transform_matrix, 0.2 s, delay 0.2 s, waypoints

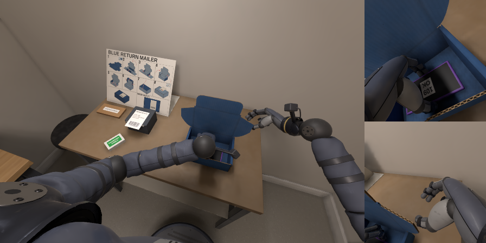R 606 -131 137, 0 71 -71, 100 0 0, 39, tips 15 20 124, 23 74 125, 7 74 125, -10 40 66, -21 39 59. L 488 13 17, 2 -1 -100, -100 0 -2, 66, tips 13 -4 124, 24 -84 125, 6 -85 125, -10 -43 56, -22 -42 51. Base. Head 17 49. Camera 124 23 614, 63 20 -75, 30 -96 0
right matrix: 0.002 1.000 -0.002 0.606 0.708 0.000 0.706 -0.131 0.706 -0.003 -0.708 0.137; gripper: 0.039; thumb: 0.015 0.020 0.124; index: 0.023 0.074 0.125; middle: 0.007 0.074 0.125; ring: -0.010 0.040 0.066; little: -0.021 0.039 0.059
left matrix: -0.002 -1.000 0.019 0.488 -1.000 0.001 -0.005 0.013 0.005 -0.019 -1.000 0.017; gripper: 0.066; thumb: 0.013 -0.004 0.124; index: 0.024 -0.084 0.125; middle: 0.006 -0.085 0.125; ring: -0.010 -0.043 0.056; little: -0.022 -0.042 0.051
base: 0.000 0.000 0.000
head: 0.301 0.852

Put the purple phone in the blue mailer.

right matrix: -0.001 1.000 -0.002 0.606 0.710 0.002 0.705 -0.131 0.705 -0.001 -0.710 0.136; middle: 0.006 0.074 0.126
left matrix: -0.001 -1.000 0.023 0.488 -1.000 0.001 -0.003 0.014 0.003 -0.023 -1.000 0.015; gripper: 0.077; thumb: 0.013 0.003 0.124; index: 0.024 -0.090 0.125; middle: 0.006 -0.091 0.125; little: -0.021 -0.042 0.051
head: 0.291 0.846
